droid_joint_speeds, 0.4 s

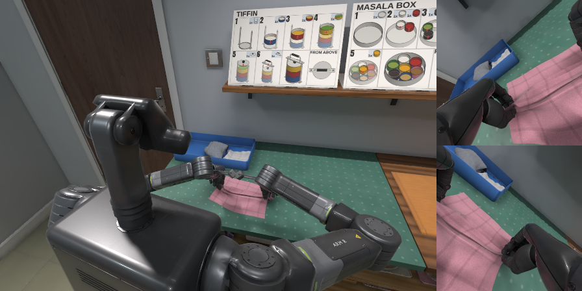R joints 74 44 -79 113 37 -74 66, 521 -140 815, 5 0 -100, 99 10 5, 0, tips 16 33 124, 23 45 124, 4 45 125, -13 47 122, -28 49 109. L joints 58 22 -62 111 19 -99 69, 505 57 813, 5 0 -100, -99 -10 -5, 0, tips 16 -37 122, 20 -52 125, 4 -50 125, -13 -48 122, -28 -50 110. Torso joints 219. Base. Camera -151 -273 1509, 75 37 -55, 40 -91 -7

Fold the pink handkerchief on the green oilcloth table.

[0.20, -0.09, 0.13, 0.02, 0.00, -0.19, 0.05, 1.00, 0.000, 0.000, 0.000, 0.000, 0.000, 0.000, 0.000, 0.000, 0.000, 0.000, 0.000, 0.000, 0.000, 0.000, 0.000, 0.27, 0.05, 0.11, 0.03, 0.11, -0.01, -0.18, 1.00, 0.000, -0.004, -0.002, 0.001, 0.007, -0.002, 0.001, 0.005, 0.001, 0.000, 0.000, 0.000, 0.000, 0.000, 0.000, 0.001, 0.000, 0.000, 0.000]
